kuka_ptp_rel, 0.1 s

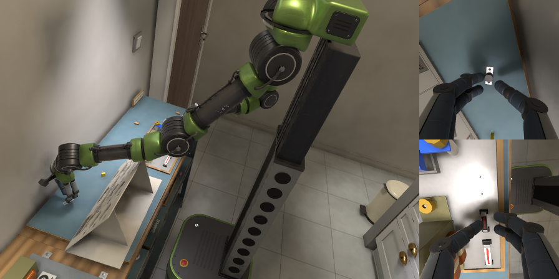R joints -42 -16 102 -31 -58 -129, 359 -41 60, 1 -2 -100, -100 -1 -1, 16, tips 0 -18 145, 12 16 148, -12 15 147. L joints 21 30 46 31 -54 120, 634 399 60, -8 4 -100, 90 -42 -9, 17, tips 0 17 145, 12 -16 147, -12 -16 147. Torso joints 832. Base. Camera 132 1035 1021, 6 -78 -62, -95 -24 21

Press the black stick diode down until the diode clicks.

R: PTP_REL {A1 -0.04, A2 0.01, A3 -0.23, A4 -0.08, A5 0.16, A6 0.17}
R: GRIP(15.8)
L: PTP_REL {A1 -0.01, A2 0.04, A3 -0.08, A4 0.01, A5 0.03, A6 -0.01}
